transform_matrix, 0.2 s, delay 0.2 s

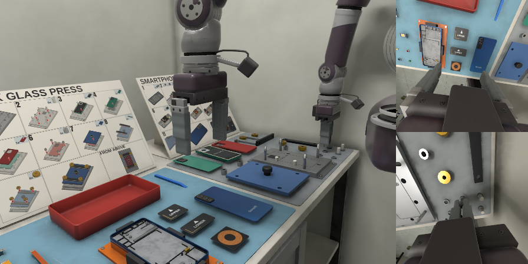R 332 -266 42, 2 0 -100, 1 -100 0, 9. L 371 307 175, 1 0 -100, 2 -100 0, 94. Base. Camera 38 686 322, 65 -72 -25, -75 -66 -4
right matrix: 1.000 0.009 0.017 0.332 0.009 -1.000 -0.001 -0.266 0.017 0.001 -1.000 0.042; gripper: 0.009
left matrix: 1.000 0.017 0.009 0.371 0.017 -1.000 -0.001 0.307 0.009 0.001 -1.000 0.175; gripper: 0.094
base: 0.000 0.000 0.000

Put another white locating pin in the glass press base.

right matrix: 1.000 0.010 0.011 0.318 0.010 -1.000 -0.003 -0.203 0.011 0.003 -1.000 0.089; gripper: 0.006
left matrix: 1.000 0.017 0.009 0.371 0.017 -1.000 -0.002 0.308 0.009 0.002 -1.000 0.175
